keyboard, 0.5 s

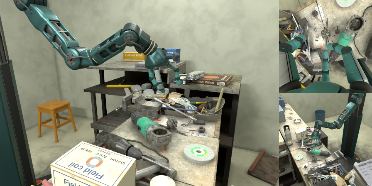R 92 172 710, 25 97 7, -93 26 -26, 49, tips 0 -69 153, 12 7 153, -12 7 153. Camera 368, -1 26 97, 100 2 0

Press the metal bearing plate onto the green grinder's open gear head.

> f47 x1
